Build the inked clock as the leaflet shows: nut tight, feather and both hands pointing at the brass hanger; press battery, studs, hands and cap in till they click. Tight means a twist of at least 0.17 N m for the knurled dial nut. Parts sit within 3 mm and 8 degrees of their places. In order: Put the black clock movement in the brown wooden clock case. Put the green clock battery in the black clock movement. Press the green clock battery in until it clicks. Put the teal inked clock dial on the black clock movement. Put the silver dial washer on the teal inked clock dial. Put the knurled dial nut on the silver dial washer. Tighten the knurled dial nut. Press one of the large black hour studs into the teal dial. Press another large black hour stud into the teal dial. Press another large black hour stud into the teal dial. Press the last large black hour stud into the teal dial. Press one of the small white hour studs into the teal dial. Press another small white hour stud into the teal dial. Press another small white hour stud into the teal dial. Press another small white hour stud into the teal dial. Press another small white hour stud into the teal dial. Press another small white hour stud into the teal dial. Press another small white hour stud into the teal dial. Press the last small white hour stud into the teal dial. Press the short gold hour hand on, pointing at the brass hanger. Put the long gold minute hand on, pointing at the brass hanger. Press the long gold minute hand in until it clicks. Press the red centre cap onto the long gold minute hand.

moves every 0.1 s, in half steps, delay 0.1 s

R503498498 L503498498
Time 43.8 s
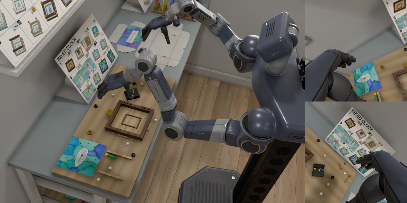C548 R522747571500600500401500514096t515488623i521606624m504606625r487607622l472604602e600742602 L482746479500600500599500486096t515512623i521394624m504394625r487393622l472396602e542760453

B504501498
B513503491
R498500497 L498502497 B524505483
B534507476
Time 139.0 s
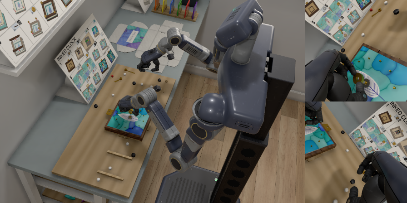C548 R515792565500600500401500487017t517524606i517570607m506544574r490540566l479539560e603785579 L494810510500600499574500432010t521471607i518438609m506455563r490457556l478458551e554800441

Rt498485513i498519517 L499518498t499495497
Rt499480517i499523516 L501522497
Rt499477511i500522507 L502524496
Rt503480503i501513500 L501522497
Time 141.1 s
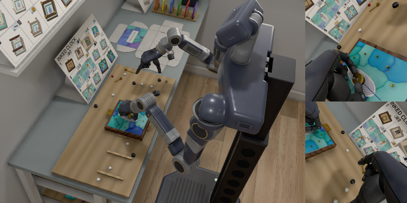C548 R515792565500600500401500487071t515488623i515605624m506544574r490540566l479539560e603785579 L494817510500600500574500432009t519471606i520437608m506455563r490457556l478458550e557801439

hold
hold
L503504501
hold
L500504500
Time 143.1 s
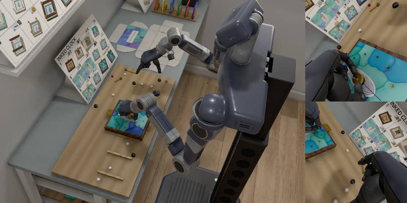C548 R515792565499600500401499487071t515488623i515605624m506544574r490540566l479539560e603785579 L494818510500600500574500432009t519471606i520437608m506455563r490457556l478458550e557801439

hold
L501504497
L501504494
L504504495
hold
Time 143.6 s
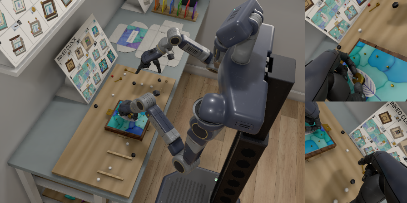C548 R515792565500600500401500487071t515488623i515605624m506544574r490540566l479539560e603785579 L494817510500600500574500432009t519471606i520437608m506455563r490457556l478458550e557801439

L505504497
L506504498
L506504501
L504504502
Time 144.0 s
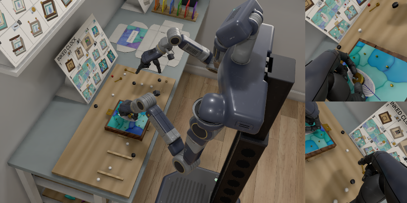C548 R515792565500600500401500487071t515488623i515605624m506544574r490540566l479539560e603785579 L494817510500600500574500433009t518470606i520437608m506455563r490457556l478458550e557801438

L502504503
L501504502t502488494
L500504500
hold
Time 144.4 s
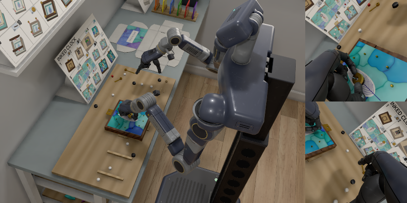C548 R515792564499600500401499487071t515488623i515605624m506544574r490540566l479539560e603785579 L494817510500600500574500433009t519471607i520437608m506455563r490457556l478458550e557801439

L502502499
L503502498
hold
hold
hold
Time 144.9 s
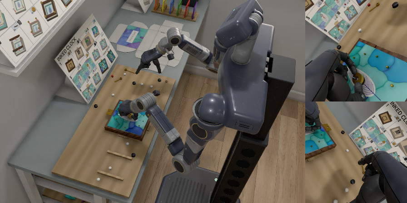C548 R515792565500600500401500487071t515488623i515605624m506544574r490540566l479539560e603785579 L494817510500600500574500432009t519471607i520437608m506455563r490457556l478458550e557801439

hold
L502504499
hold
L502506499
L502508499
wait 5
L503504498
L502500499
L501498497
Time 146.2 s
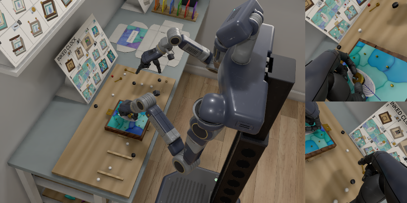C548 R515792565500600500401500487071t515488623i515605624m506544574r490540566l479539560e603785579 L494817510500600500574500432009t519471607i520437608m506455563r490457556l478458550e557801439

L499498496
hold
hold
L502500499
L502502499
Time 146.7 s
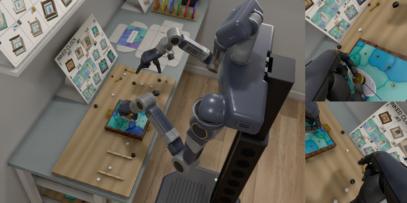C548 R515792565500600500401500487071t515488623i515605624m506544574r490540566l479539560e603785579 L493817510500600500574500432009t519471607i520437608m506455563r490457556l478458550e557801439

L502502499
L502504499
L502506499
hold
L499504498
hold
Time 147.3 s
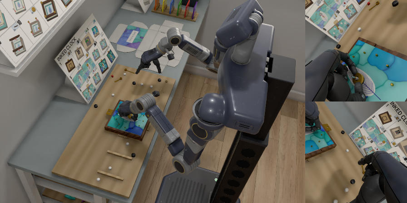C548 R515792565500600500401500487071t515488623i515605624m506544574r490540566l479539560e603785579 L494819510500600499574499432009t519471607i520437609m506455563r490457556l478458550e557801438

hold
hold
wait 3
L500502500500506500500
L500502500500544500500
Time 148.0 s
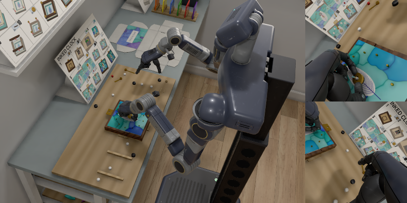C548 R515792565499600500401499487071t515488623i515605624m506544574r490540566l479539560e603785579 L493819510500600499574499432009t519471607i520437609m506455563r490457556l478458550e557801438

L499502503500584500500
L499502506500602500500
L499502506502606499500t503488494
L502502506502606499500
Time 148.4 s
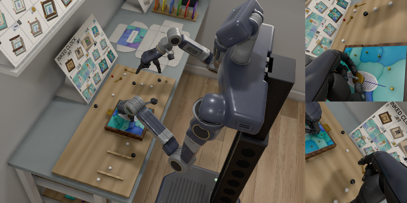C548 R515792564499600500401499487071t515488623i515605624m506544574r490540566l479539560e603785579 L493819511500600498530499405009t519471607i520438609m506455563r490457556l478458550e551799441

L503502508503606501500
L505502507502606499500
L506502505500606500500
L508502504500606500500
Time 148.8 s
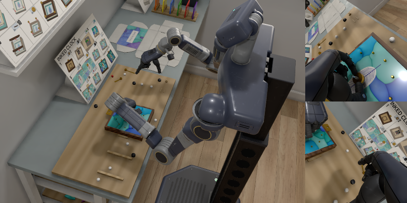C548 R515792564499600500401499487071t515488623i515605624m506544574r490540566l479539560e603785579 L493819512499600499452499412010t520471607i520437609m506455563r490457556l478458550e534793447

L508502504502598499500
L506502501501562497500
hold
hold
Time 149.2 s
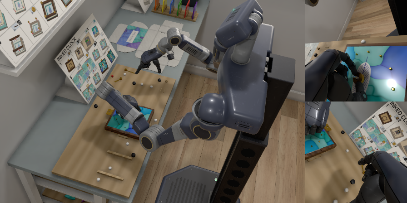C548 R515792565500600500401500487071t515488623i515605624m506544574r490540566l479539560e603785579 L494819512500600500408500460010t521471607i520437609m506455563r490457556l478458550e521783454

hold
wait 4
Lt500488494
hold
hold
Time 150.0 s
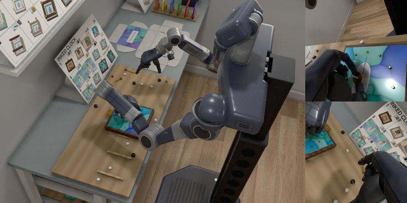C548 R515792565500600500401500487071t515488623i515605624m506544574r490540566l479539560e603785579 L494819512500600500408500461010t521471607i520437609m506455563r490457556l478458550e521782455

hold
hold
hold
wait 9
Lt499488494i501516491
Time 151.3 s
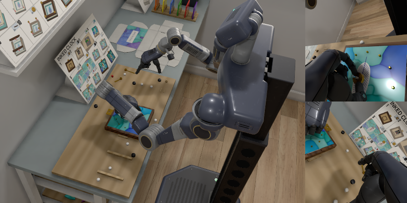C548 R515792565500600500401500487071t515488623i515605624m506544574r490540566l479539560e603785579 L494819512500600500408500461010t521471607i520437609m506455563r490457556l478458550e521782455

hold
hold
L502498499
hold
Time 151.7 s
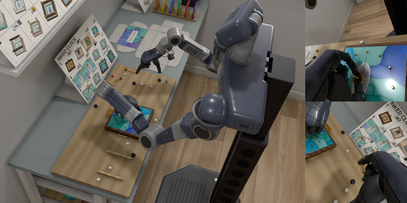C548 R515792564499600500401500487071t515488623i515605624m506544574r490540566l479539560e603785579 L494819512500600500408500461009t519471607i521438609m506455563r490457556l478458550e521782455

hold
hold
L502500499
L502498499
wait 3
Lt501492496i499511494
L503500501t500498499i499503499
Lt500501500i501499500
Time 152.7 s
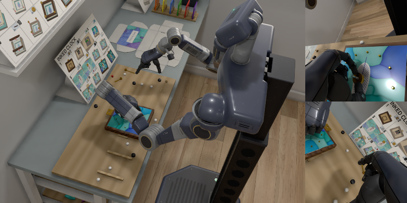C548 R515792565500600500401500487071t515488623i515605624m506544574r490540566l479539560e603785579 L494819512500600500408500461009t519471607i521438609m506455563r490457556l478458550e521782454

Lt500503500i501498500
R502500499 L503502501t499504500i501496500
Lt499505500i500493500m500500501r500500501l500500501
Lt498507500i498493499m500501505r500502504l500502503
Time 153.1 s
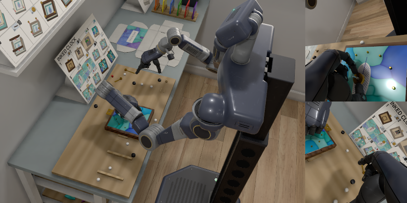C548 R515792565500600500401500487071t515488623i515605624m506544574r490540566l479539560e603785579 L494819513500600500408500461013t519474607i521435609m506455563r490457556l478458550e521782455

Lt498503500i497496499m500500506r500501503l501503504
Lt499500499m500500506r500502506l501501503
Lt500498499i498500499m500500506r500500504l501500502
Lm500501505r500500504
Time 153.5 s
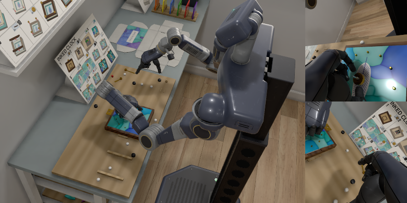C548 R515792565499600500401499487071t515488623i515605624m506544574r490540566l479539560e603785579 L494819513500600500408500461021t517478607i519429608m506455569r490459560l478461554e521782455

Lt500499500r500500502l500500502
R501496494 Lr500500502
R500488486501500497500 L501496497r500500502l500500502
R498486470 L501488497
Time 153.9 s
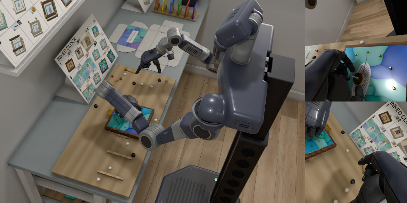C548 R515792564500600500401500487071t515488623i515605624m506544574r490540566l479539560e603785579 L494819513500600500408500461019t517477606i517429607m506457574r490459564l478460556e521782455

R496500442501500494500 L501472497r500501501l501500502
R495518419502500492500 L499462491501494502500
R493526405502500492500 L495462472501476502500
R491530399502500492500e452508487 L491470455500458500500l500501501e512524458
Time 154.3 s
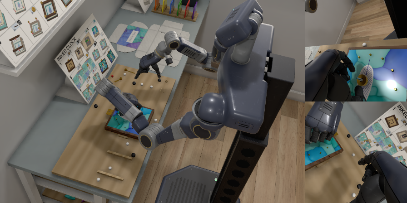C548 R514793553504600501401504487071t515488623i515605624m506544574r490540566l479539560e597785579 L494814512499600500408499460019t517477606i517429607m506457574r490460566l479460559e521782454

R493532398502500492500e445506484 L489484445499448498500e520530448
R493532402502500492500e443506481 L486494441499442498500
R493528412500500493500e445504480 L486500441500442500500
R493522427501500494500 L489500442500442500500
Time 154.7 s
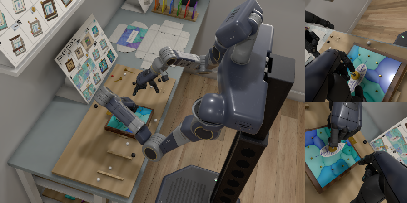C548 R512800531511599502401511487071t515488623i515605624m506544574r490540566l479539560e585786576 L491810501500600500430500429019t517477606i517429607m506457574r490460566l478461560e526789445

R496516449499500496500 L486500441500442500500
R499510467499500498500 L486498441500442500500
R501504484 L487498443500442500500
R502500496 L487500443498442501500
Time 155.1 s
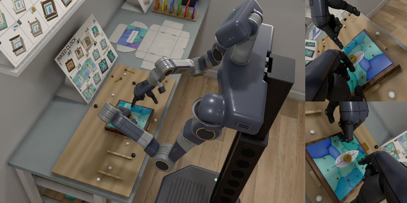C548 R511804519515599502402515487071t515488623i515605624m506544574r490540566l479539560e576787572 L488810488500600500468500405019t517477606i517429607m506457574r490460566l478461560e537795438

L486500441498444501500
L486500441500444500500
L486500441500442500500
L487500443498442501500
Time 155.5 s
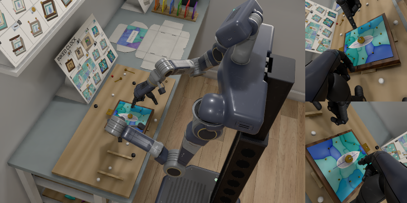C548 R511804519514599502402514487071t515488623i515605624m506544574r490540566l479539560e576787571 L485810475500600500512500401019t517477606i517429607m506457574r490460566l478461560e547799434

L487498443498442501500
L489498445500446500500
L490500451500452500500
L492500460500460500500
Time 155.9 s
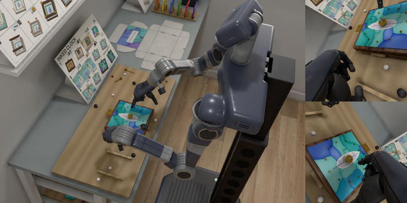C548 R511804519514599502402514487071t515488623i515605624m506544574r490540566l479539560e576787571 L482810463500600500554500416019t517477606i517429607m506457574r490460566l478461560e556801433

L494498470498470501500
L495498479498478501500
L499500488
L502500496500498500500
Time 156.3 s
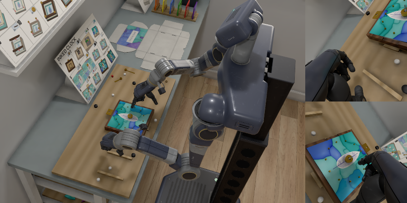C548 R511804519514599502402514487071t515488623i515605624m506544574r490540566l479539560e576787571 L480810455500600500573500432019t517477606i517429607m506457574r490460566l478461560e560801433

hold
hold
hold
hold
L501498502
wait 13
R502514499
